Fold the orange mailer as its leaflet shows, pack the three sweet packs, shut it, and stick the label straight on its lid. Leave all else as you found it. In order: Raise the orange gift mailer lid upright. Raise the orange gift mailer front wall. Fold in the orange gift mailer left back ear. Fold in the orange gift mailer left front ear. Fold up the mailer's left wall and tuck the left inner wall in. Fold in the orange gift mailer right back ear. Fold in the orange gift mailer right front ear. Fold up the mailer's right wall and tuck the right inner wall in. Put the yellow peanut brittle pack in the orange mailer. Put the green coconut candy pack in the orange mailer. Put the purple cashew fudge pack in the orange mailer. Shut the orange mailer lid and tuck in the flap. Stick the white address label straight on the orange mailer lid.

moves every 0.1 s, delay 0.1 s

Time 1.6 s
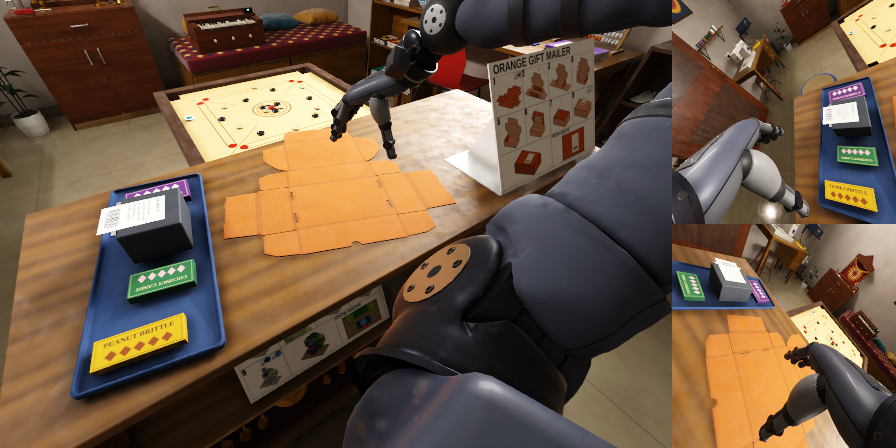C544 R511571377500600500418500557096t515488623i521606624m504606625r487607622l472604602e584502309 L412543309500600500582500443096t515512623i521394624m504394625r487393622l472396602e399514223 E444544

hold
R500497500 L500497500
R500491500e500491500 L500491500e500491500
R500482500e500482500 L500482499e500482500
R500476499e500478499 L500476499e500478500
R500475499e500479499 L500475499e501478500
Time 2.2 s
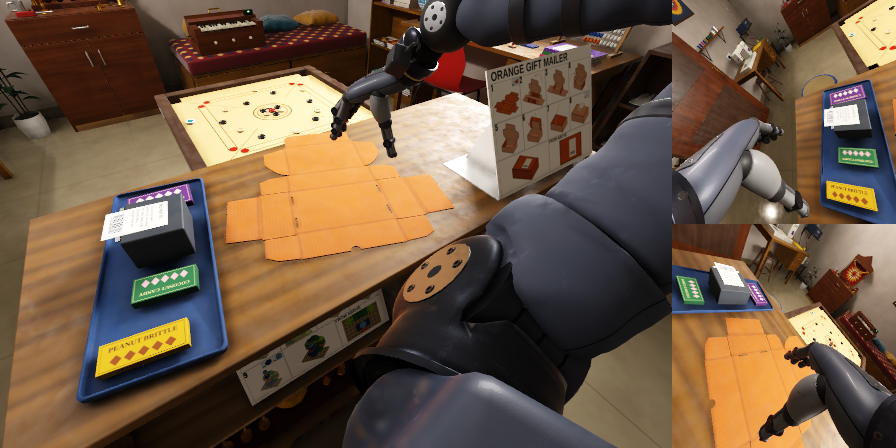C544 R511570377500600500418500557096t515488623i521606624m504606625r487607622l472604602e584501308 L412542309500600500582500443096t515512623i521394624m504394625r487393622l472396602e400514223 E444544

R500478500e500480499 L500478500e501479500
R500481500e500481500 L500481500e500480500
R500482500e500480500 L500482500e500481500
R500486500e500481502 L500486500e498483500
R500493499e500488502 L500494500e498490500
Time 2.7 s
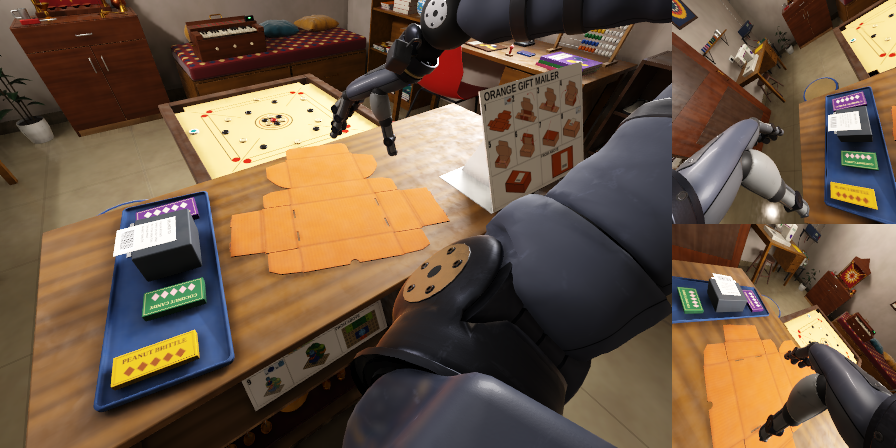C544 R511570377500600500418500557096t515488623i521606624m504606625r487607622l472604602e584502308 L412543309500600500582500443096t515512623i521394624m504394625r487393622l472396602e400515224 E444544

hold
hold
hold
hold
R500499500
B500500506
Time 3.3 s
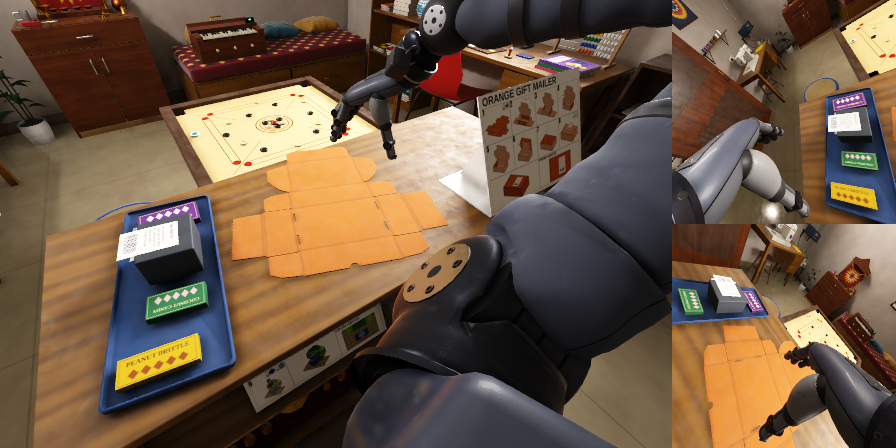C544 R511571377500600500418500557096t515488623i521606624m504606625r487607622l472604602e584502309 L412543309500600500582500443096t515512623i521394624m504394625r487393622l472396602e399514223 E444544

B500500517
B500500530
R498500499 L498500498 B500500542
B500500552
R498499499 B500500560
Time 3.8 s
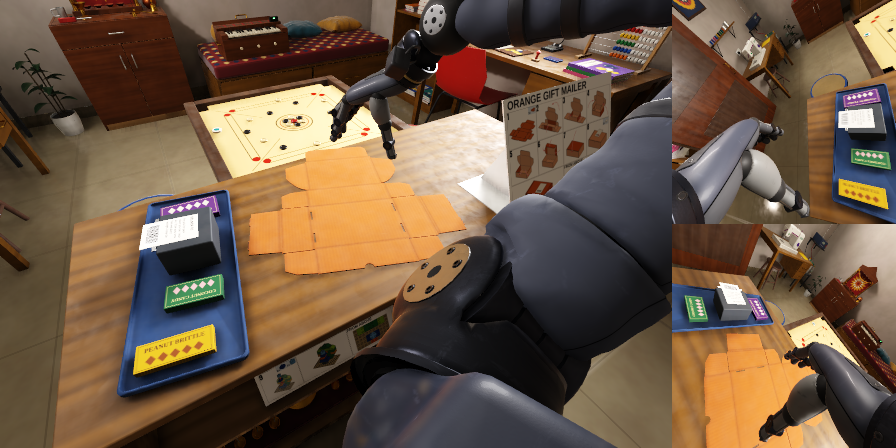C544 R511571377500600500418500557096t515488623i521606624m504606625r487607622l472604602e584502309 L412543309500600500583500443096t515512623i521394624m504394625r487393622l472396602e399514223 E444544

B500500567
B500500572
L499499499 B500500575
B500500576
B500500576
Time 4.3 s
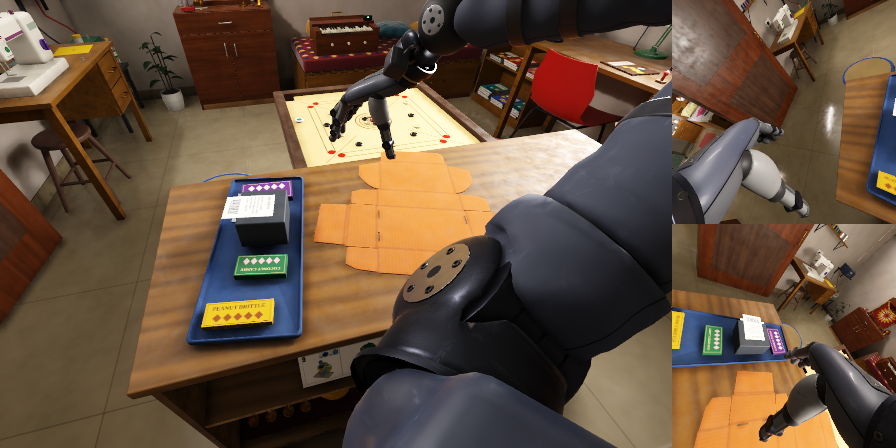C544 R511571377500600500418500557096t515488623i521606624m504606625r487607622l472604602e581501311 L412543309500600500582500443096t515512623i521394624m504394625r487393622l472396602e399514220 E444544

B500500573
R500500500 B500500568
B500500561
L501500500 B500500553
B500500544
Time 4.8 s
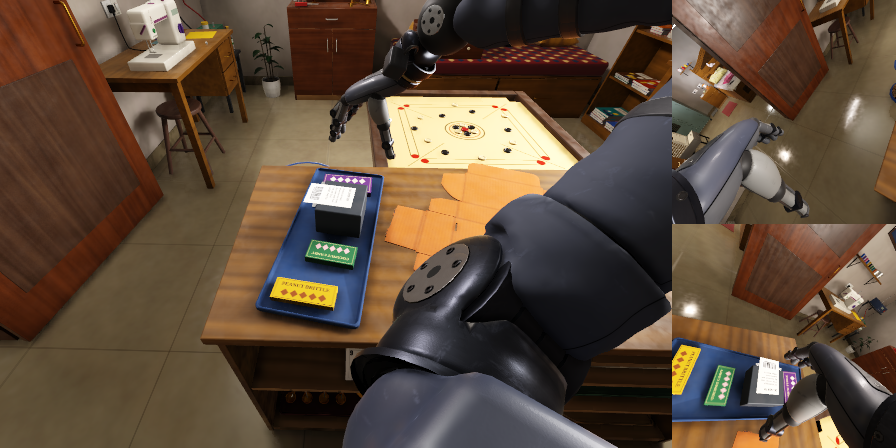C544 R511571377500600500418500557096t515488623i521606624m504606625r487607622l472604602e582501310 L412543309500600500582500443096t515512623i521394624m504394625r487393622l472396602e399514221 E444544

B500500533
R502500500 B500500521
L501500501
R502500500 L502500501 B495500501
B485500499
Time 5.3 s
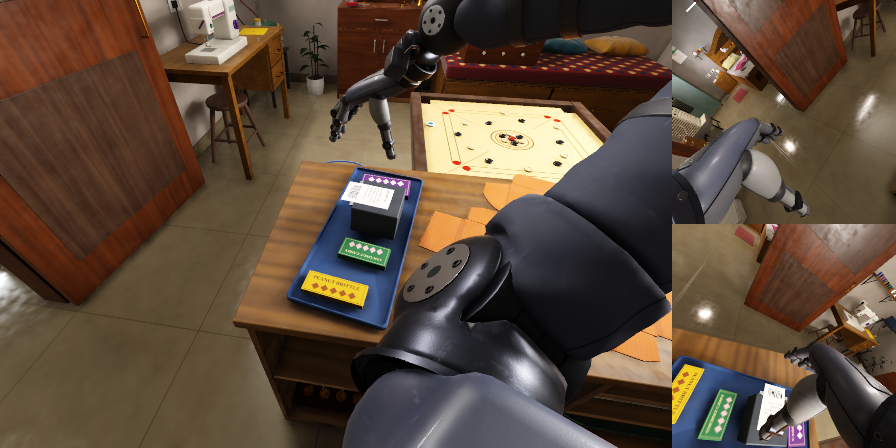C544 R511571377500600500418500557096t515488623i521606624m504606625r487607622l472604602e585502308 L412544309500600500582500443096t515512623i521394624m504394625r487393622l472396602e400514223 E444544

B474500499
B463500499
B454500499
B447500500
B441500500
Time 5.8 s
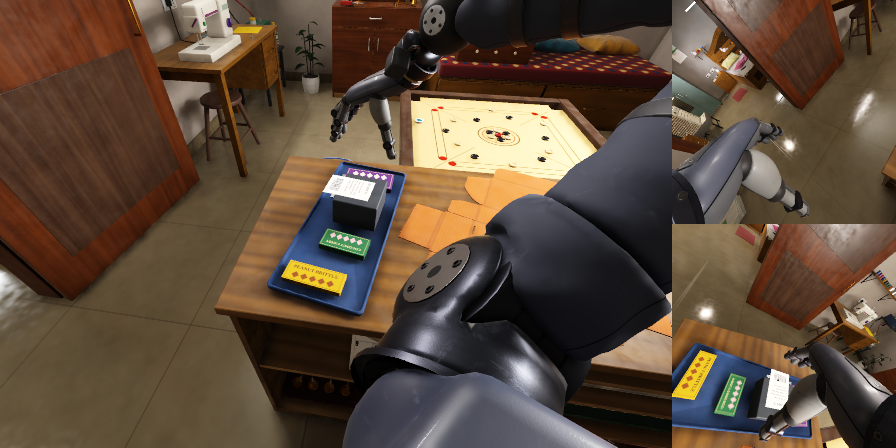C544 R511571377500600500418500557096t515488623i521606624m504606625r487607622l472604602e587502307 L412544309500600500582500443096t515512623i521394624m504394625r487393622l472396602e402514222 E444544

B437500499
L501499499 B435500499
R501499499 B435500499
B437500500
B442500500
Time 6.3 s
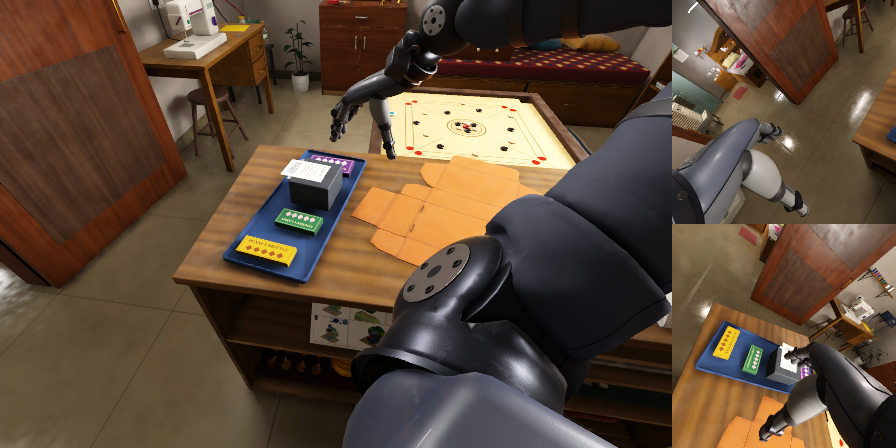C544 R511571377500600500418500557096t515488623i521606624m504606625r487607622l472604602e583502309 L412543309500600500582500443096t515512623i521394624m504394625r487393622l472396602e399514224 E444544

B448500500
B456500499
B465500499
B475500500
B486500500
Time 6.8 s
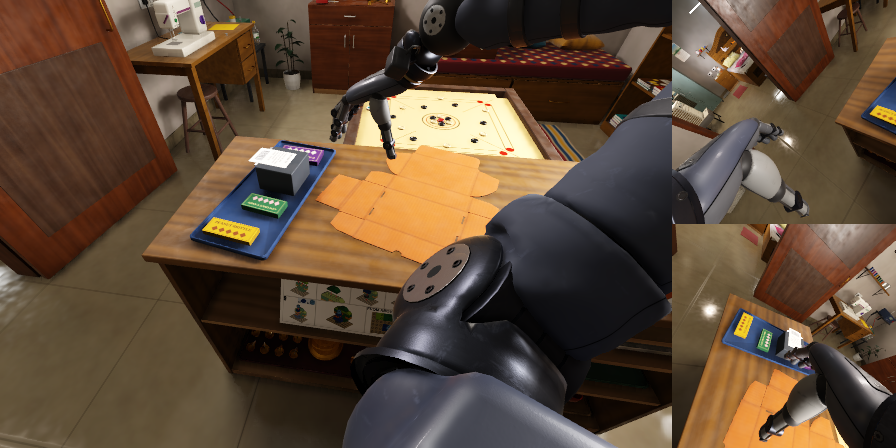C544 R511571377500600500418500557096t515488623i521606624m504606625r487607622l472604602e583502309 L412543309500600500582500443096t515512623i521394624m504394625r487393622l472396602e399514224 E444544

B496500498
B501500493
B501500484
B500500475
R504499499 B500500466
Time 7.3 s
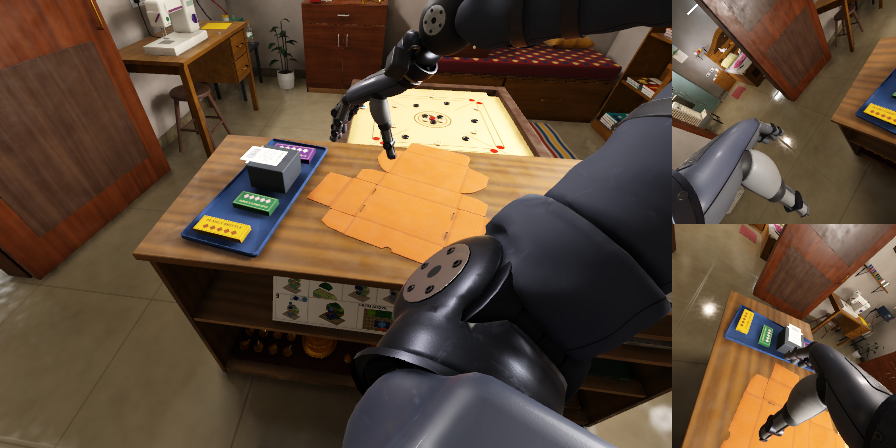C544 R512571377500600500418500557096t515488623i521606624m504606625r487607622l472604602e584502308 L412544309500600500582500443096t515512623i521394624m504394625r487393622l472396602e400514223 E444544

L503499500 B500500458
B500500451
B500500445
B500500439
L501499500 B500500433
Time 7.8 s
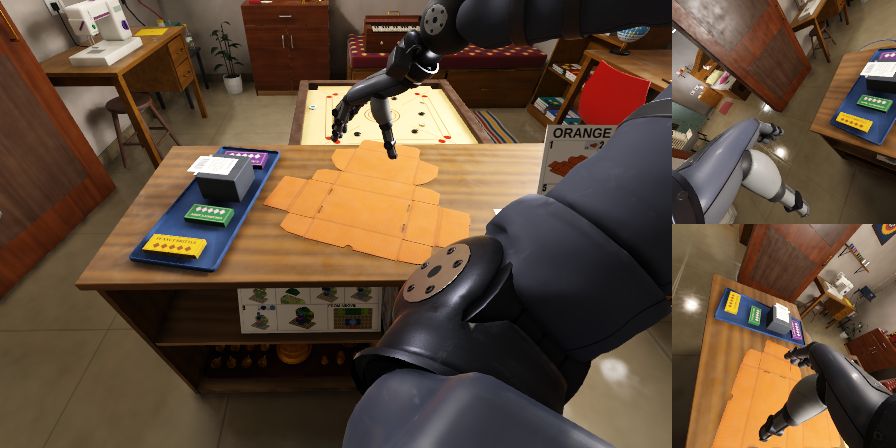C544 R512571377500600500418500557096t515488623i521606624m504606625r487607622l472604602e584502308 L412544309500600500582500443096t515512623i521394624m504394625r487393622l472396602e400514224 E444544

R502500500 B500500428
B500500424
L501500500 B500500422
B500500420
B500500419
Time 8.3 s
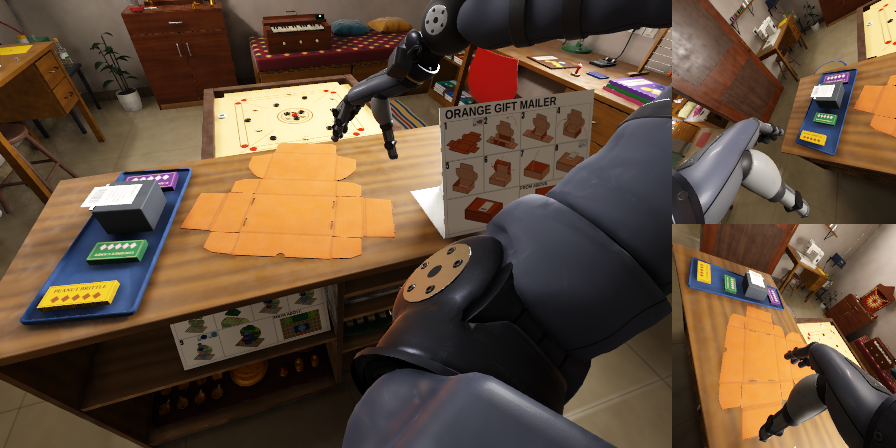C544 R512571377500600500418500557096t515488623i521606624m504606625r487607622l472604602e587502306 L412543310500600500582500443096t515512623i521394624m504394625r487393622l472396602e400514227 E444544

B500500419
B500500420
B500500422
R500499499 B500500425
B500500429
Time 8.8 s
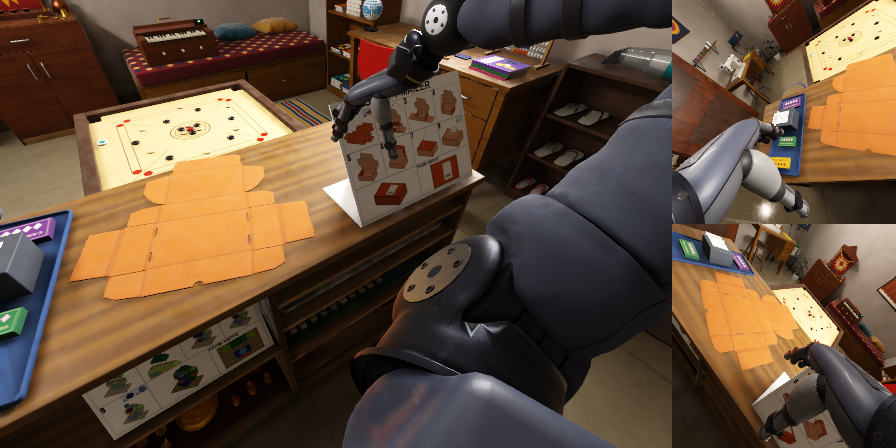C544 R512571377500600500418500557096t515488623i521606624m504606625r487607622l472604602e587502306 L412543310500600500582500443096t515512623i521394624m504394625r487393622l472396602e400514227 E444544

B500500433
B500500439
B500500446
R499500499 L499500499 B500500453
B500500460
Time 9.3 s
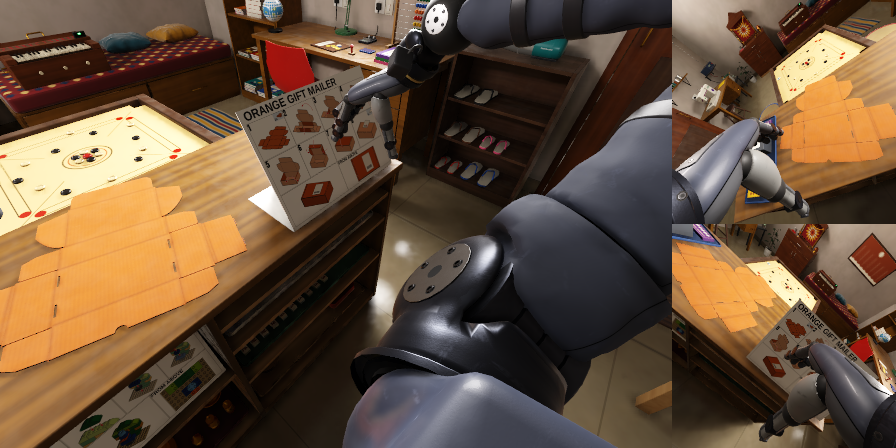C544 R512571377500600500418500557096t515488623i521606624m504606625r487607622l472604602e585502307 L412543310500600500582500443096t515512623i521394624m504394625r487393622l472396602e400514225 E444544

B500500468
R499500500 L499500499 B500500476
B500500485
R498499500 L499500499 B500500494
B508500499
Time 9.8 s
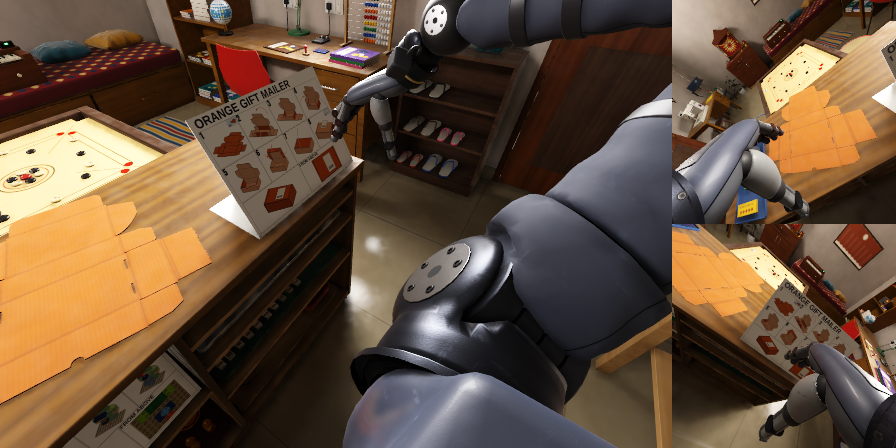C544 R512571377500600500418500557096t515488623i521606624m504606625r487607622l472604602e584502308 L412543309500600500582500443096t515512623i521394624m504394625r487393622l472396602e399514224 E444544

B523500501
B538500501
B548500500
B551500500
B546500500
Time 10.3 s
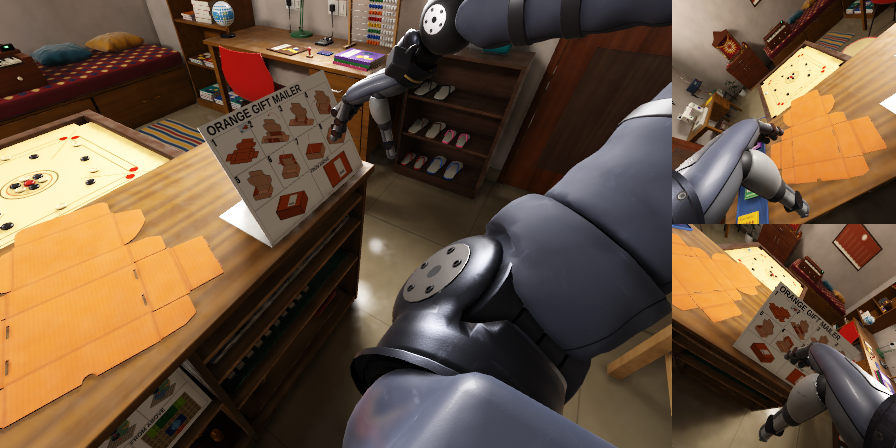C544 R512571377500600500418500557096t515488623i521606624m504606625r487607622l472604602e585501308 L412544309500600500583500443096t515512623i521394624m504394625r487393622l472396602e400514223 E444544

B534500500
B518500500
hold
L504497497
hold
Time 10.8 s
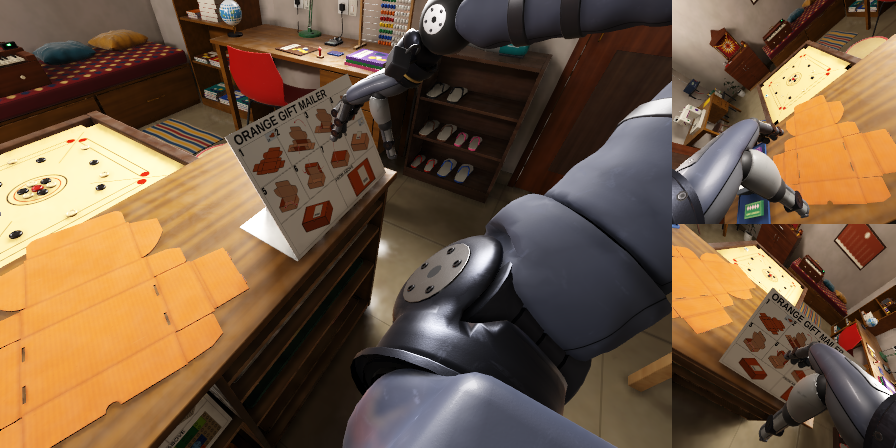C544 R512571377500600500418500557096t515488623i521606624m504606625r487607622l472604602e584501308 L412544309500600500582500443096t515512623i521394624m504394625r487393622l472396602e400514223 E444544

hold
hold
hold
hold
hold
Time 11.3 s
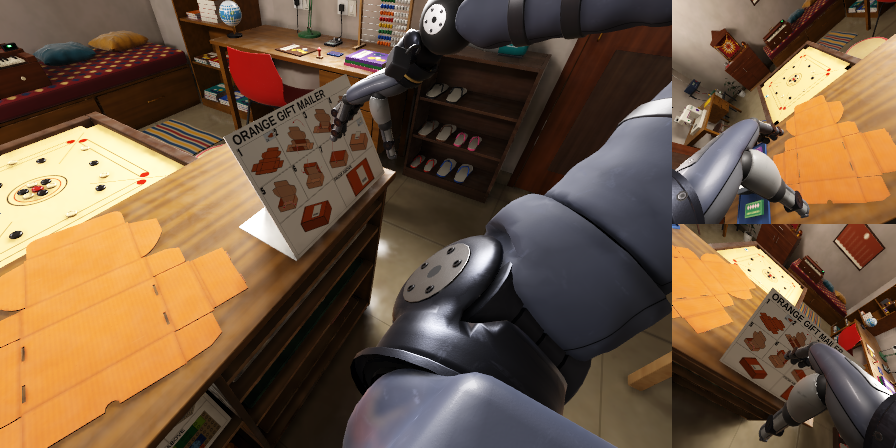C544 R511571377500600500418500557096t515488623i521606624m504606625r487607622l472604602e584502308 L412543309500600500582500443096t515512623i521394624m504394625r487393622l472396602e399514223 E444544

hold
hold
hold
hold
hold
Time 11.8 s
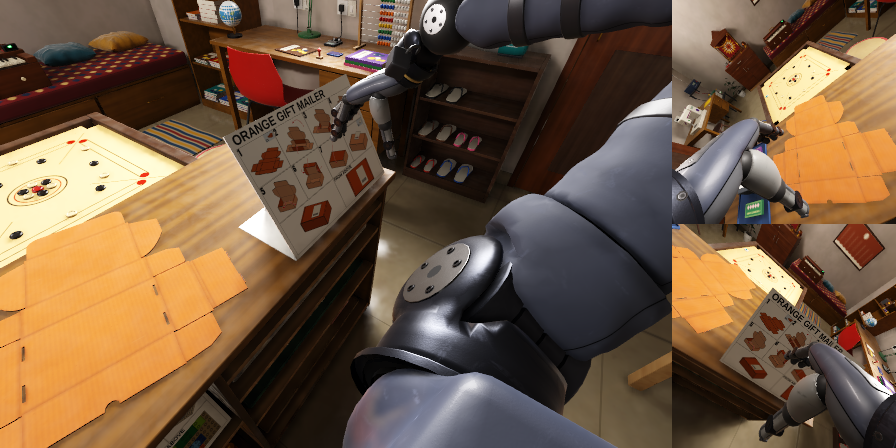C544 R511571377500600500418500557096t515488623i521606624m504606625r487607622l472604602e584502308 L412543309500600500582500443096t515512623i521394624m504394625r487393622l472396602e399514223 E444544

E508499
E529498
E561496
E595493
E621491
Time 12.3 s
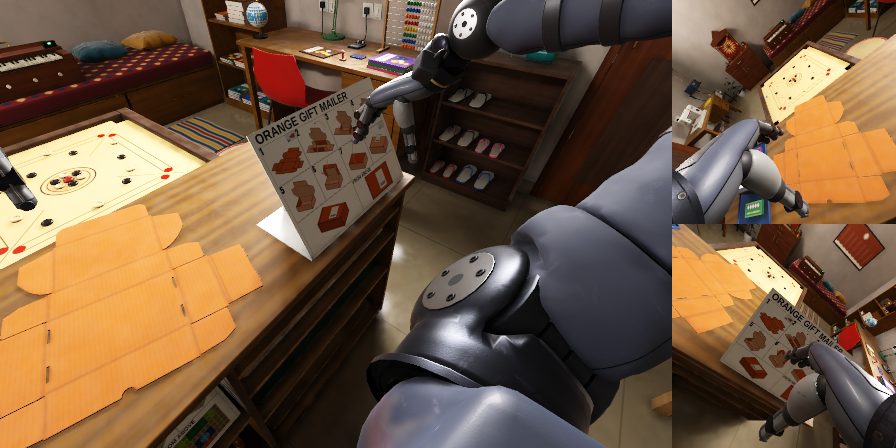C543 R542571371500600500431500573096t515488623i521606624m504606625r487607622l472604602e598502288 L430544326500600500569500427096t515512623i521394624m504394625r487393622l472396602e400515245 E456543

E634490
E633490
E618491
E590493
E555496
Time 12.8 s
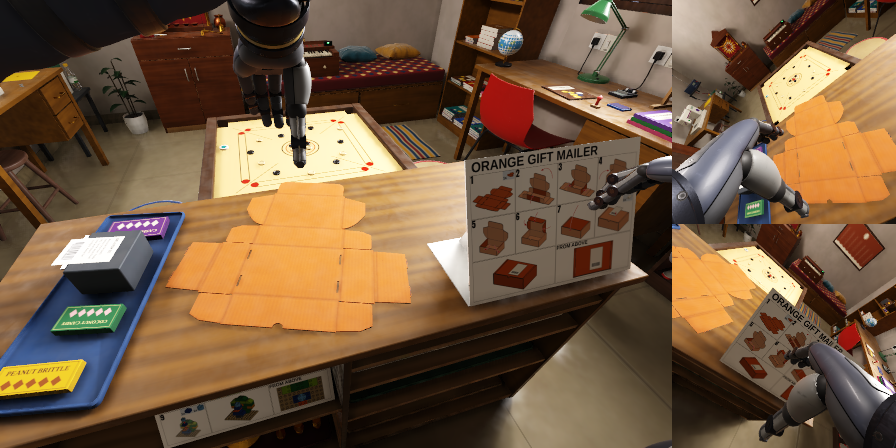C540 R615572319500600500487500599096t515488623i521606624m504606625r487607622l472604602e613503219 L498545347500600500513500401096t515512623i521394624m504394625r487393622l472396602e426516299 E492541

hold
hold
hold
hold
hold
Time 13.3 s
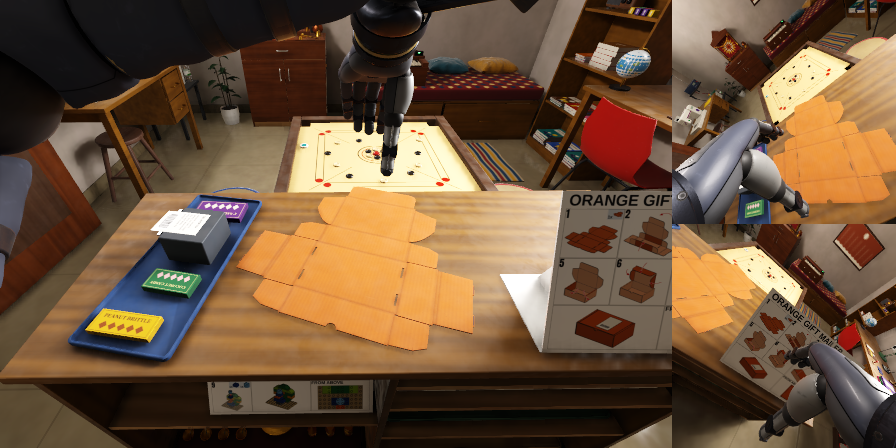C540 R626572302500600500501500600096t515488623i521606624m504606625r487607622l472604602e610503203 L514545346500600500499500400096t515512623i521394624m504394625r487393622l472396602e436516309 E500540

hold
R485504503503499505500 L496503515501504495500
R471508505507498510500 L491507530502509489500
R462510507509497513500 L487509539503511486500
R459510508509497514500 L487509540503511485500
R459512508509497515500 L489510540503511485500
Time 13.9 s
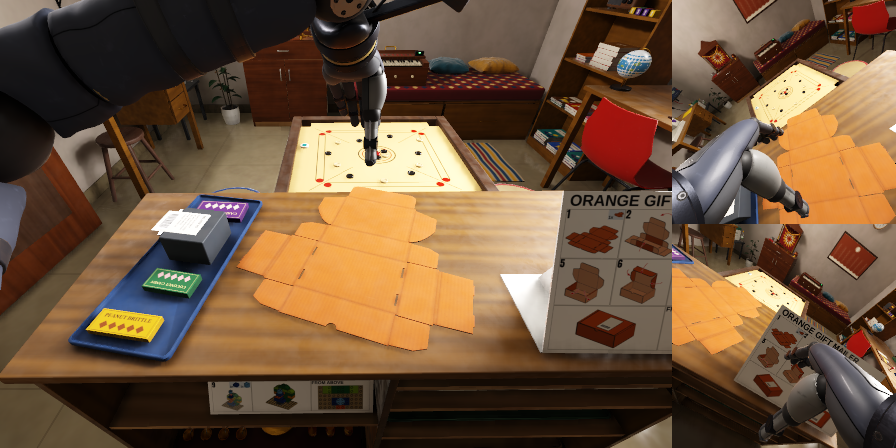C540 R609577306479597513498486599096t515488623i521606624m504606625r487607622l472604602e614510200 L511548364522598502483506402096t515512623i521394624m504394625r487393622l472396602e425527312 E500540

R460512507510497516500e514522498 L490510540503511485500e479530504
R460512508510497515500e514521501 L490510540503511486500e483529503
R459512508510497514500e517527503 L488509541503511485500e489530504
R458513508510497515500e520536504 L488510541503512485500
R459513508509497515500 L489510541503511485500
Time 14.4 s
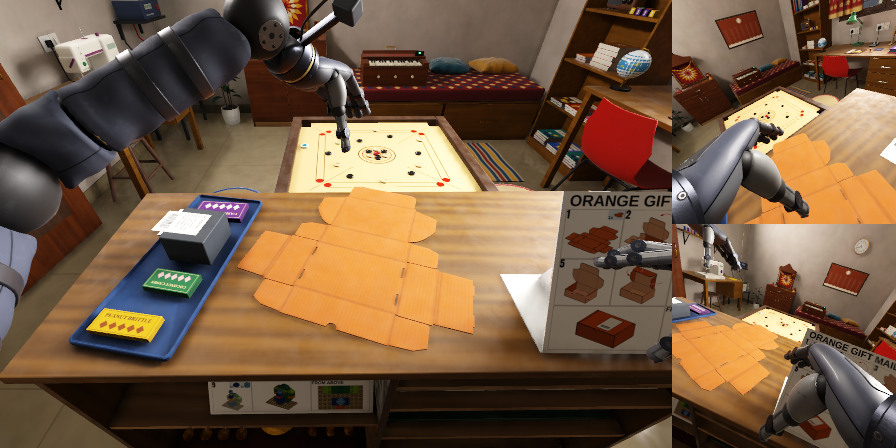C540 R587582310455585528499468595096t515488623i521606624m504606625r487607622l472604602e623525200 L506553384545589499466516407096t515512623i521394624m504394625r487393622l472396602e418544314 E500540

R460513508509496515500 L490510541503511485500
R461513510510497514500 L489512540504510487500
R467514520508501507500 L484520535507507491500
R476515531506505500500 L479529528509503496500
R485513534504507495500 L477532519510499502500
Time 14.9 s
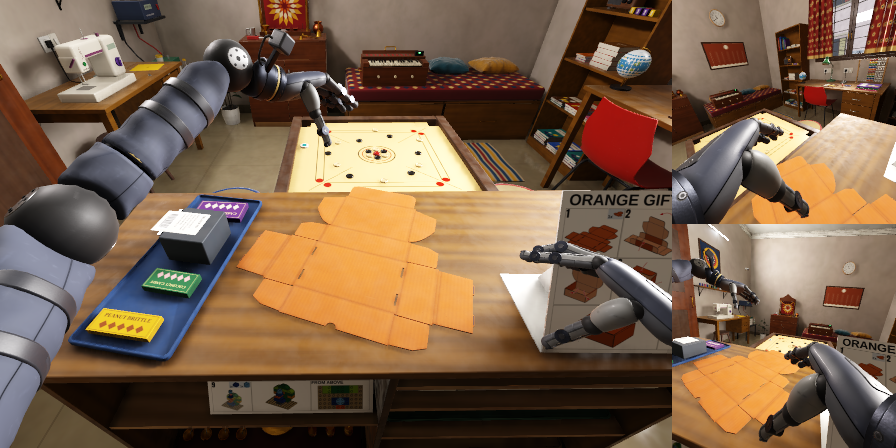C540 R568589321441570540504454589096t515488623i521606624m504606625r487607622l472604602e634544215 L499562404561579499457532416096t515512623i521394624m504394625r487393622l472396602e424558317 E500540

R494510533502508492500e509503544 L479531510510495505500
R498509532501509491500 L480529504510494507500
R499510537501510489500 L478534504511493509500e474515489
R499513543501512487500 L475540506512492510500e474516488
R498514546501512486500 L473544508512491510500e477517488
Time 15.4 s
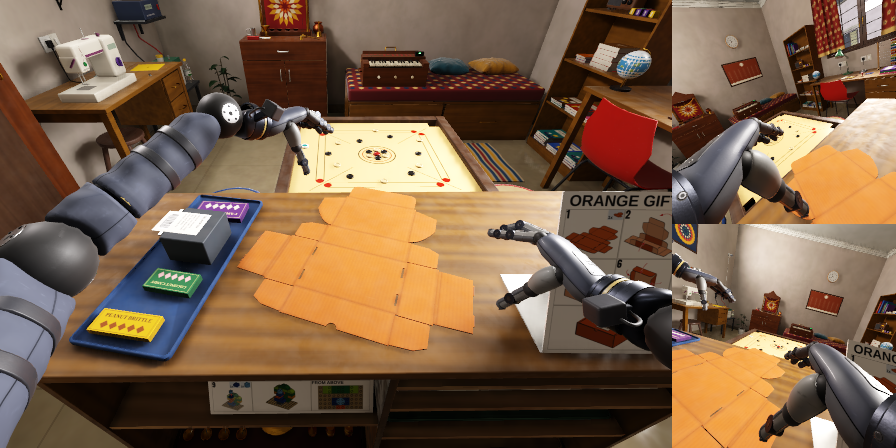C540 R567597344466579551512450586096t515488623i521606624m504606625r487607622l472604602e637557240 L484584410546585525462545419096t515512623i521394624m504394625r487393622l472396602e412568312 E500540

R498513547501512486500 L473544508513491510500e481519488
R497513546501512486500 L473543507513492510500e484518488
R497513546501512486500 L475542505512493509500
R497513547502513486500 L479535505511493508500
R498513545502512486500 L484527505508495506500
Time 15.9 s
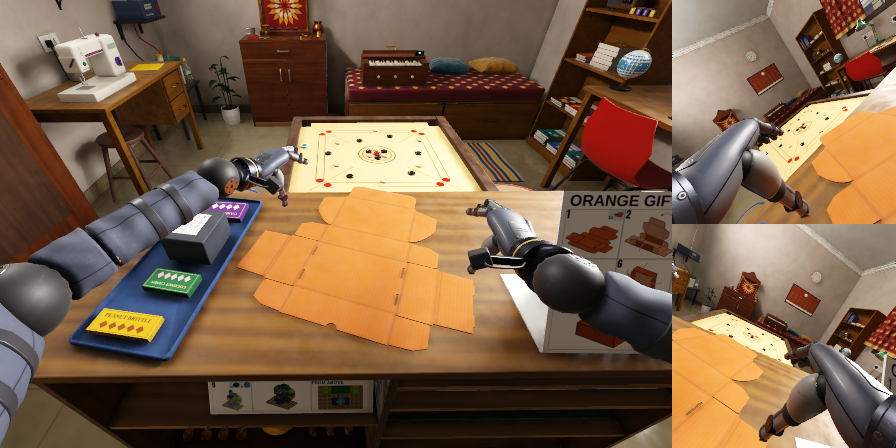C540 R567605370499583555518446582096t515488623i521606624m504606625r487607622l472604602e627582267 L471605414527583550465556425096t515512623i521394624m504394625r487393622l472396602e405579306 E500540

R498510538502510488500 L491514503504497503500
R499507529502508491500
R500503515 L500499499500500501500
R501500504501501498500
R501499500
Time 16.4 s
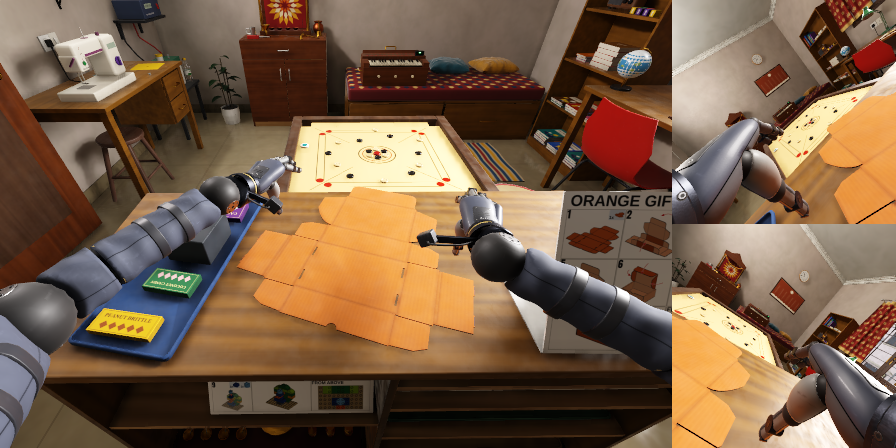C540 R567608380513582556519443580096t515488623i521606624m504606625r487607622l472604602e617589279 L469608414525582552465557426096t515512623i521394624m504394625r487393622l472396602e405583305 E500540

hold
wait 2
Re497507498
Re492519495
Re488527493
Re485530493
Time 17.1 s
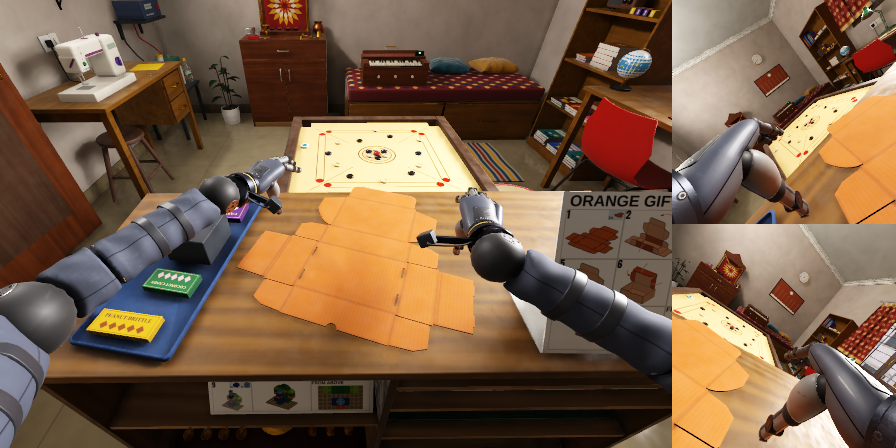C540 R567608380513582556519443580096t515488623i521606624m504606625r487607622l472604602e614596277 L469608415525582552465557426096t515512623i521394624m504394625r487393622l472396602e405583305 E500540

Re482531492
Re478531492
Re475531492
R500500500e472530493
Re470529494
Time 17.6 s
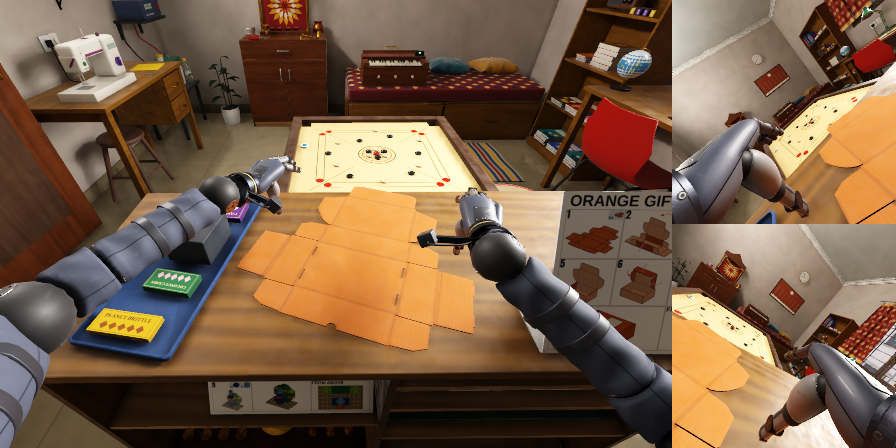C540 R567608380513582556519443580096t515488623i521606624m504606625r487607622l472604602e602612273 L469607415525582552465557426096t515512623i521394624m504394625r487393622l472396602e405582305 E500540

Re467527494
Re463526494
Re461523495
Re473514497
hold
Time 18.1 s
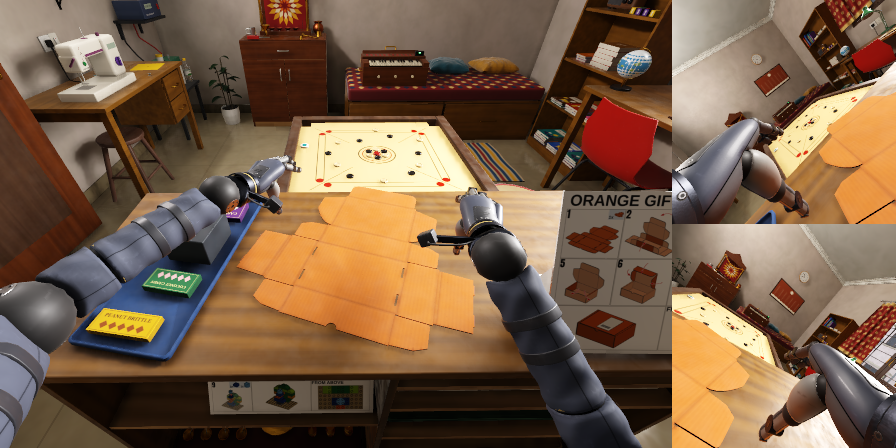C540 R567607380513582556519443580096t515488623i521606624m504606625r487607622l472604602e584625270 L469607414525582552465557426096t515512623i521394624m504394625r487393622l472396602e405582305 E500540

hold
hold
hold
hold
Le503509498
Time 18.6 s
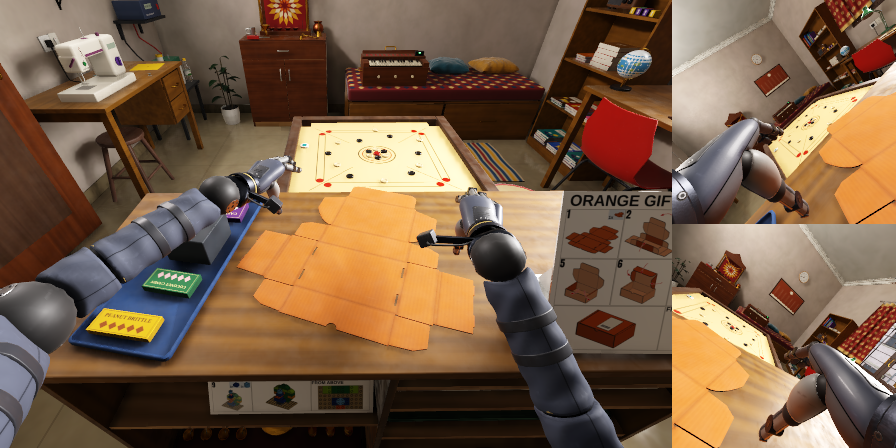C540 R567608380513582556519443580096t515488623i521606624m504606625r487607622l472604602e584625270 L469608414525582552465557426096t515512623i521394624m504394625r487393622l472396602e405583305 E500540

L501500500e507517496
Le509519496
Le510518496
Le512519496
Le513519496
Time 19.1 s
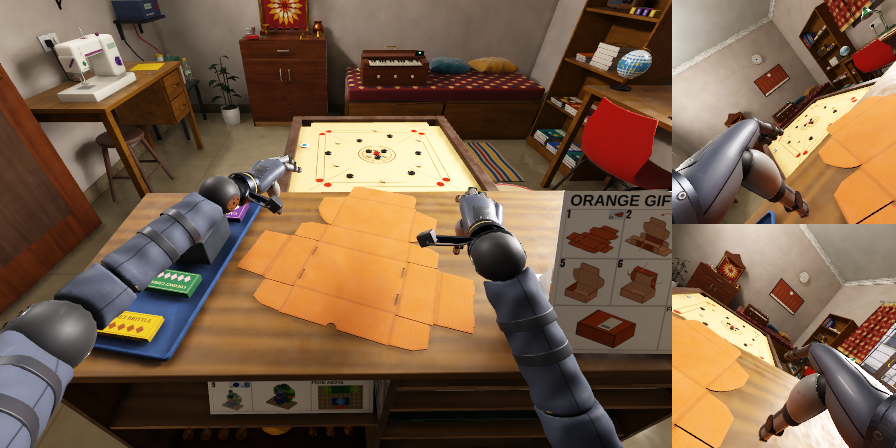C540 R567607380513582556519443580096t515488623i521606624m504606625r487607622l472604602e584625270 L469607414525582551465557426096t515512623i521394624m504394625r487393622l472396602e410592303 E500540

Le514518496
Le513514497
hold
hold
hold
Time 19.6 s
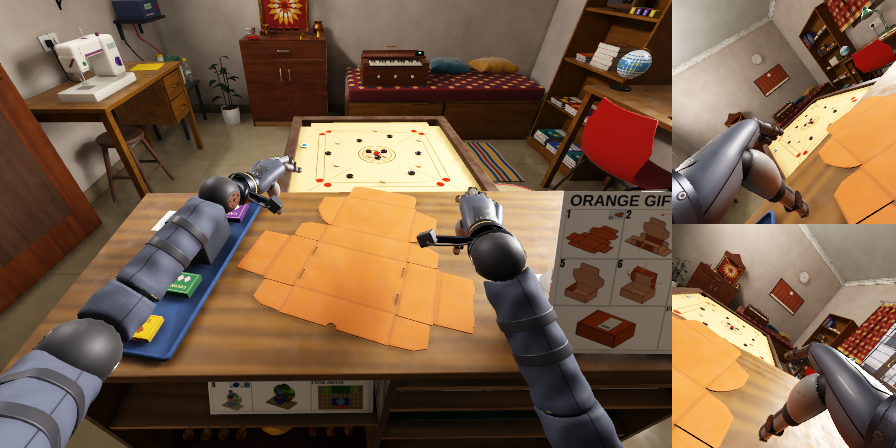C540 R567607380513582556519443580096t515488623i521606624m504606625r487607622l472604602e584625270 L469608415525582552465557426096t515512623i521394624m504394625r487393622l472396602e415598302 E500540

R502511507 L502510507
R504522514 L505521514
R505528518 L507528518
R506528518 L507528519
R505524515 L505523516
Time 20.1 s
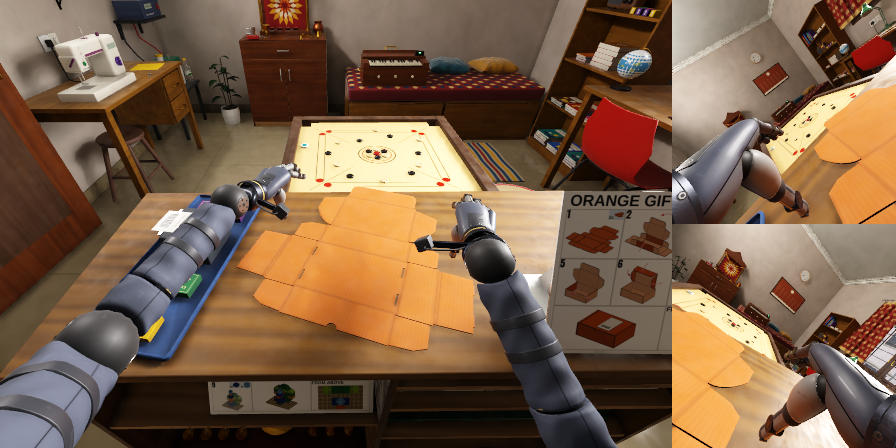C540 R569619387513582556519443580096t515488623i521606624m504606625r487607622l472604602e582625270 L472619422525582551465557426096t515512623i521394624m504394625r487393622l472396602e422596305 E500540

R503519511 L504519512
R501515506 L502516506
R500513502 L500514502
R498511499 L500511498
R496508497 L502508495
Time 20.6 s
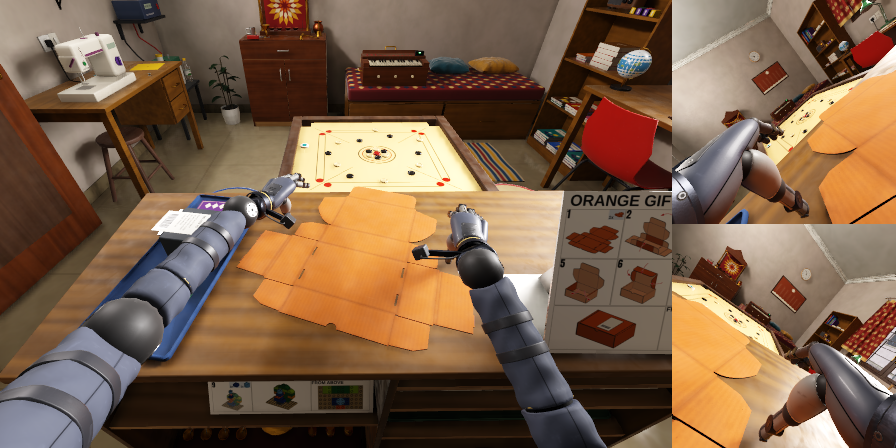C540 R569627390513582556519442580096t515488623i521606624m504606625r487607622l472604602e580626270 L473627424525582552465557426096t515512623i521394624m504394625r487393622l472396602e428595307 E500540

R492505495 L504504491
R487504494 L506504487
R486504493 L506504487
R489504493t503495499 L504504488t502503499
R494503496t504494498 Lt503504499
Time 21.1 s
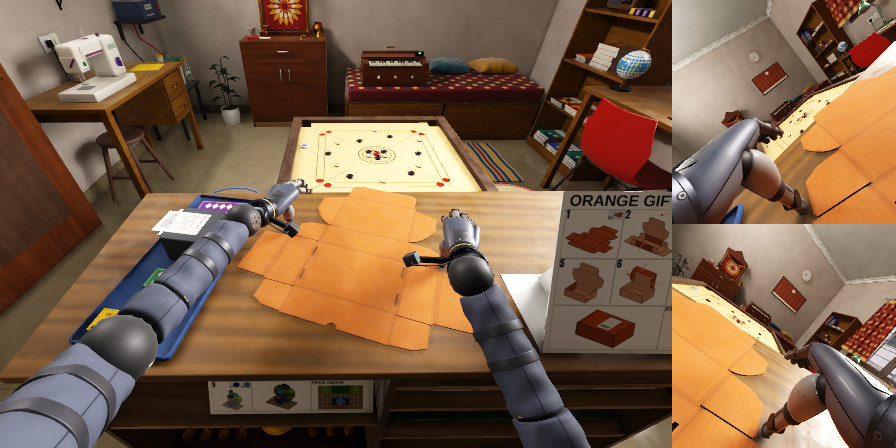C540 R564628387513582556519442580096t513492624i521606624m504606625r487607622l472604602e577628268 L476628419525582552464557426096t513508624i521394624m504394625r487393622l472396602e425601303 E500540

Rt504493498 Lt503506498
Rt503493498 L500503499t503507498
Rt503493498
Lt503506498
R499504500 B499500500
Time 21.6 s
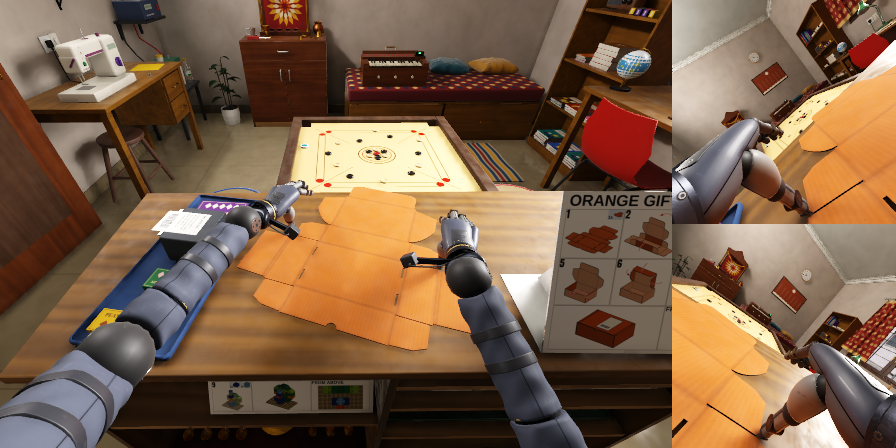C540 R564627387513582556519443580096t515489623i521606624m504606625r487607622l472604602e577629268 L476628418525582552464557426096t515511623i521394624m504394625r487393622l472396602e424601303 E500540

Rt503494498 B490500500
Rt503493498 Lt502505498 B475500500
R499504497500501500500 Lt502507498 B461500500
Rt501488496 B455500500
Rt500488496 Lt503508497 B457500500
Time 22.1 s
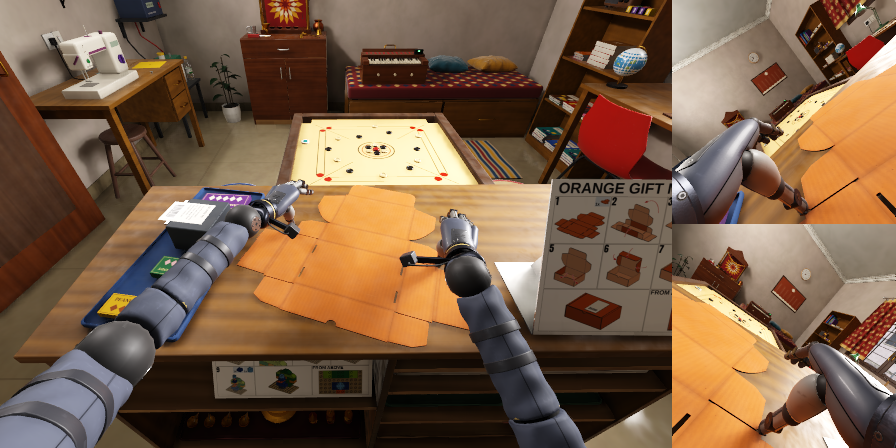C540 R564627387514582556520443579096t517488623i521606624m504606625r487607622l472604602e576629271 L476627419525582552464557426096t515514622i521394624m504394625r487393622l472396602e424601306 E500540

Rt500491497 B468500500
R500505502t499493497 L500505503 B484500499
hold
Rt499496498 Lt501501500
Rt499498499 Lt501498501
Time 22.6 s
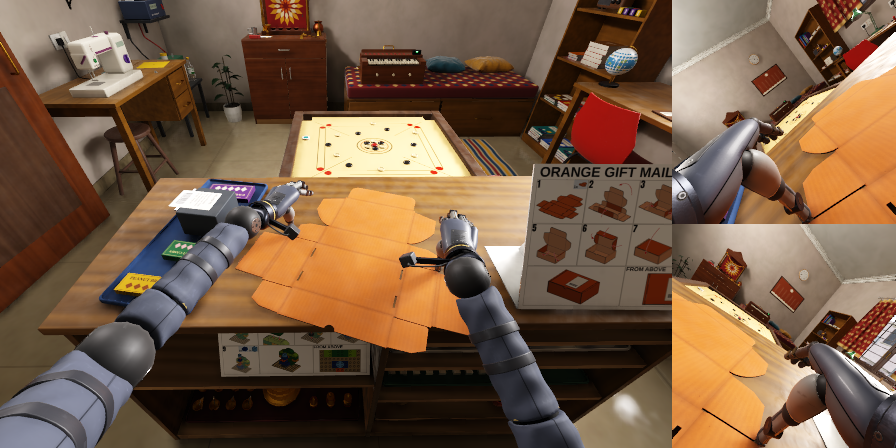C540 R564627387513582556520443580096t516482621i521606624m504606625r487607622l472604602e576629268 L476627418525582551465557426096t517519620i521394624m504394625r487393622l472396602e424601303 E500540

Rt499500500 Lt500495502
Rt499501500 Lt500494502
Rt499501501 Lt500494502
Rt498502501 Lt500494502
Rt498503501 Lt500494502
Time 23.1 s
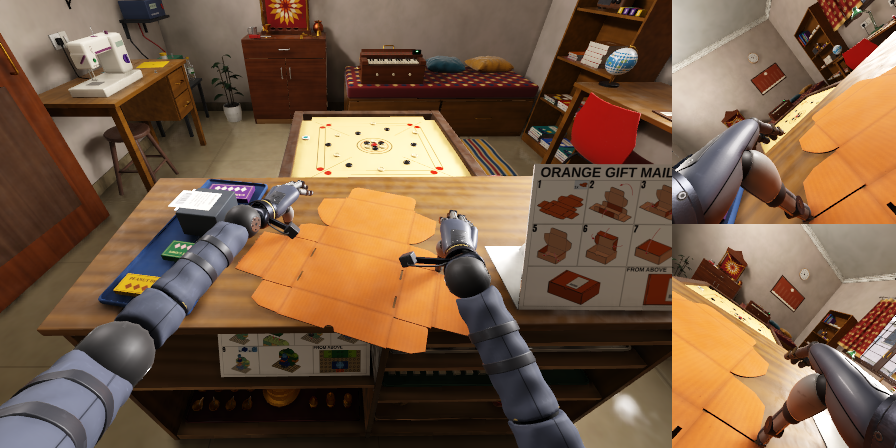C540 R564627387513582555520443580096t516484621i521606624m504606625r487607622l472604602e576629268 L475627419525582551465557426096t516514622i521394624m504394625r487393622l472396602e424601303 E500540

Rt498504501 Lt499494502
R500502502500500500500t499504501 L500502502500500500500
Rt499504501
R501501501t500503501
hold
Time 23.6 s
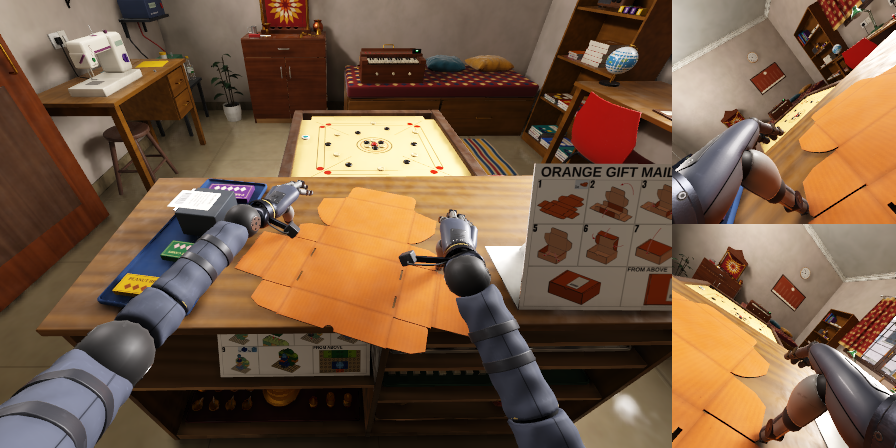C540 R563627386513583555520444580096t514488623i521606624m504606625r487607622l472604602e576629268 L475628418524583551464556425096t515510624i521394624m504394625r487393622l472396602e424601303 E500540

Rt500502501 L500500500
Lt499500500
Lt500501499
R498502499500497500500 L496502491500498498500
R496504498501494499500t501500500 L490504478501496496500t500502499
